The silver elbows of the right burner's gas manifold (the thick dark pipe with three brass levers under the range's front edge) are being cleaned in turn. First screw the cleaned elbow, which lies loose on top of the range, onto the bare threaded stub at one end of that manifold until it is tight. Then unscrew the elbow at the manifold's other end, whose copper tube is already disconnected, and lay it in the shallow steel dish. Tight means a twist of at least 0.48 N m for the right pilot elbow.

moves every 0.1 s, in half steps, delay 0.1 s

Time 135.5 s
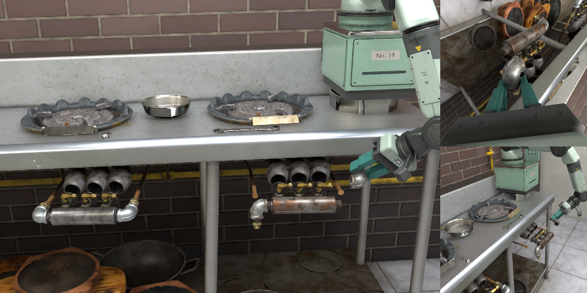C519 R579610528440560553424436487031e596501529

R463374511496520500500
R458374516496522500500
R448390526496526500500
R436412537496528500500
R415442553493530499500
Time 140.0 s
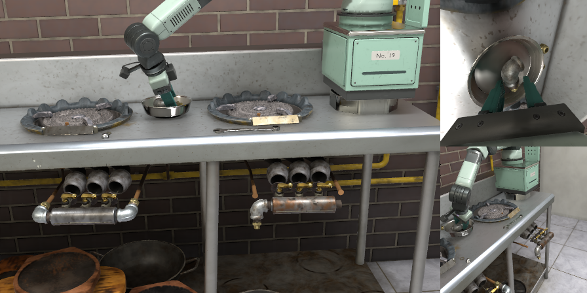C519 R462589601524584549484454587037e516500596

R500500500500500500505
hold
R500498500
hold
hold
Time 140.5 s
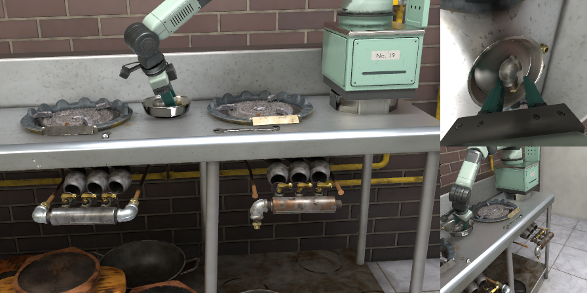C519 R462589601524584549484454587042e516500596

R499494498
R497486495
R495470491500500500518
R495452487
R493430488
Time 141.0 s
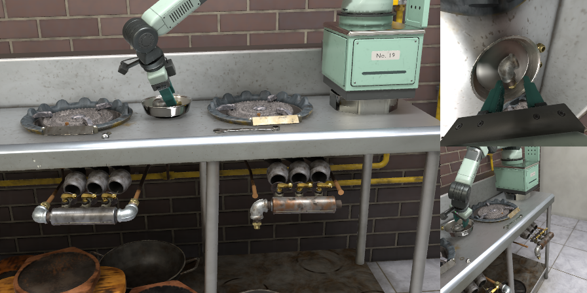C519 R462583600524584549484454587042e516496595

R493412488
R495412491
R497432495
R499456498
hold
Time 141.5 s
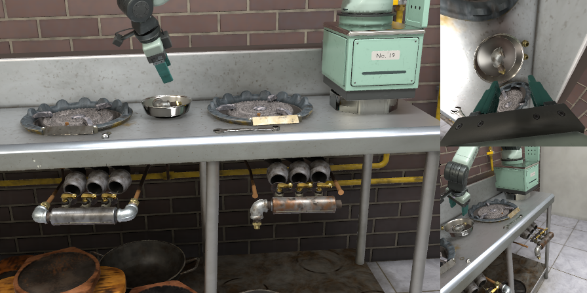C519 R461565597524584549484454587060e517485595

hold
hold
R500500500
hold
hold
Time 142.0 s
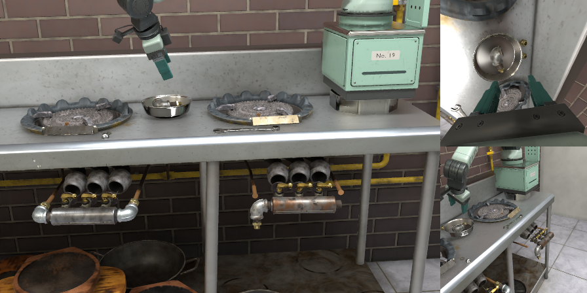C519 R461564597524584549484454587060e518485595

hold
hold
hold
hold
hold
